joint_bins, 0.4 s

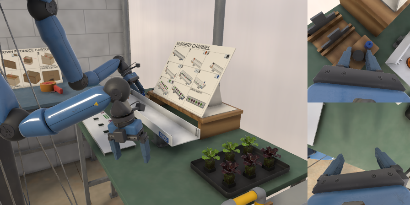R joints -13 16 98 3 -106 114, 537 -93 909, 12 9 -99, 98 -17 10, 94. L joints 70 16 89 40 -98 104, 372 606 907, 62 -15 -77, -24 -97 -1, 44. Torso joints 706. Base. Camera 758 -739 1321, -21 92 -33, 98 22 -2

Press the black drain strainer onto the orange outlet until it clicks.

128 128 128 128 128 128 255 128 128 129 127 127 130 0 128 128 128 128
